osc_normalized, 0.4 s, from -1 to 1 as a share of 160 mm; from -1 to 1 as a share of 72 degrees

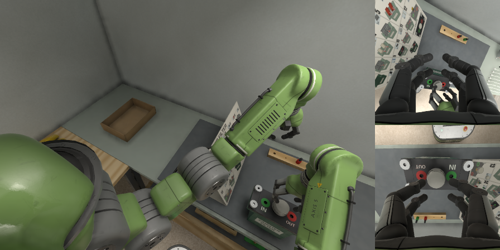R 438 -179 1029, 0 -1 -100, 2 100 -1, 44, tips 18 -30 147, 18 30 147, -18 30 147, -18 -30 147. L 597 -73 1173, 30 -16 -94, 26 -93 25, 18, tips 19 17 147, 18 -17 147, -18 -17 147, -18 17 146. Base. Camera 104 45 1633, 60 31 -74, 46 -89 0

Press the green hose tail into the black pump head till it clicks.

[-0.003, -0.025, -0.003, 0.002, 0.000, 0.000, 0.30, 0.000, 0.000, 0.000, 0.000, 0.000, 0.000, 0.000, 0.000, 0.000, 0.000, 0.000, 0.000, -0.003, -0.028, 0.000, 0.002, 0.000, 0.000, 0.71, 0.000, 0.000, 0.000, 0.000, 0.000, 0.000, 0.000, 0.000, 0.000, 0.000, 0.000, 0.000, 0.023, -0.521, 0.127]
